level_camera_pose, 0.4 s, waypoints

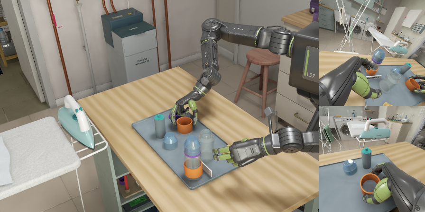R 31 918 1293, -9 84 -54, -99 0 17, 62, tips 15 7 125, 24 85 125, 6 84 125, -10 40 66, -22 39 60. L 162 836 1011, -43 55 71, 86 1 51, 72, tips 15 -4 124, 24 -90 125, 6 -90 125, -10 -40 66, -22 -39 59. Base. Camera 1774, -4 54 84, 100 8 0
R508729573491584446401500517062t500500500i500500500m500500500r500500500l500500500 L540709503457555571586501551072t500500500i500500500m500500500r500500500l500500500 B500500500

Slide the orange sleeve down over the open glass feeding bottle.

R508725573491584446401500517060t500499500i500495500m501498500r501500500 Lr500499500
